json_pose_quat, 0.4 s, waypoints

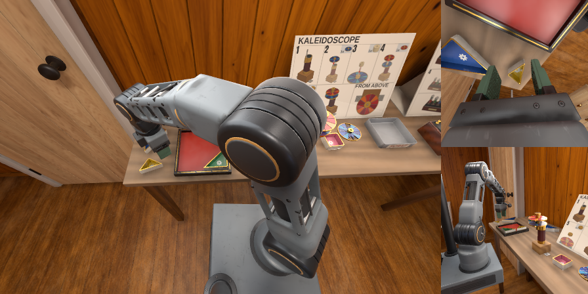R 318 368 85, 0 -1 -100, -79 -62 1, 54. Base. Head 1 57. Camera 10 168 568, 54 1 -84, 2 -100 0
{"arm": {"position": [0.318, 0.368, 0.085], "rotation": [0.004, 0.899, -0.438, 0.003], "gripper": 0.054}, "base": [0.000, 0.000, 0.000], "head": [0.020, 0.997]}

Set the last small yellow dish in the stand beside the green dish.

{"arm": {"position": [0.296, 0.420, 0.071], "rotation": [0.003, 0.834, -0.552, 0.003]}}
